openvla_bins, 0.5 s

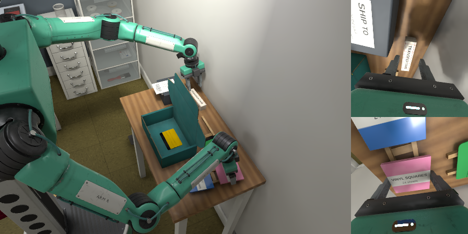R 220 220 1174, 22 59 78, -21 -75 63, 100. L 95 -154 1420, 14 77 62, 89 -38 27, 51. Base. Camera 1065, 1 -64 -76

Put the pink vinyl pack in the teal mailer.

79 133 73 143 125 130 227 128 128 128 128 128 128 119 128 128 128
